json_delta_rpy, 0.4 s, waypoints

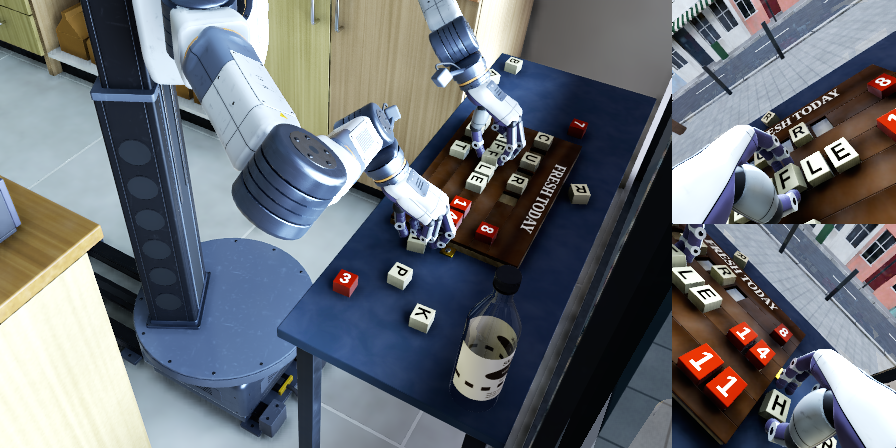R 407 -275 787, 0 0 -100, 95 -30 0, 38, tips 15 21 124, 24 73 126, 6 73 125, -9 40 66, -22 40 59. L 558 -68 802, 2 -14 -99, -88 46 -8, 25, tips 15 -27 124, 24 -67 125, 6 -68 125, -10 -42 56, -22 -42 51. Base. Camera 257 -1086 1588, 1 72 -69, 100 1 3

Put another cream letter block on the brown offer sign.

{"right": {"position": {"x": 0.0, "y": 0.5, "z": -4.6}, "thumb": {"thumb_x": 0.1, "thumb_y": -0.1, "thumb_z": 0.0}, "middle": {"middle_x": 0.0, "middle_y": 0.1, "middle_z": 0.0}, "ring": {"ring_x": 0.0, "ring_y": 0.0, "ring_z": 0.1}, "little": {"little_x": 0.2, "little_y": -0.1, "little_z": -0.7}}, "left": {"position": {"x": 0.0, "y": -0.4, "z": -5.5}, "rotation": {"roll": 6.6, "pitch": 1.4, "yaw": 0.0}, "grip": 0.11, "thumb": {"thumb_x": 1.9, "thumb_y": -16.4, "thumb_z": -4.8}, "index": {"index_x": -1.3, "index_y": 9.7, "index_z": -2.8}, "middle": {"middle_x": -0.5, "middle_y": 6.5, "middle_z": -2.4}, "ring": {"ring_x": -0.2, "ring_y": -0.2, "ring_z": -0.1}, "little": {"little_x": 0.4, "little_y": 0.0, "little_z": -0.2}}}
